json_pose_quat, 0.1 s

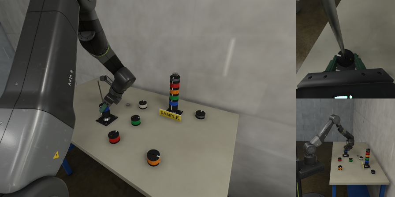R 615 -11 84, 19 61 -77, 95 -30 0, 49. Camera -37 -194 481, 87 -8 -49, -11 -99 -4
{"arm": {"position": [0.615, -0.011, 0.084], "rotation": [0.202, -0.757, -0.556, -0.277], "gripper": 0.049}}

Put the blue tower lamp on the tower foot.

{"arm": {"position": [0.614, -0.011, 0.082], "rotation": [0.203, -0.757, -0.556, -0.276], "gripper": 0.074}}
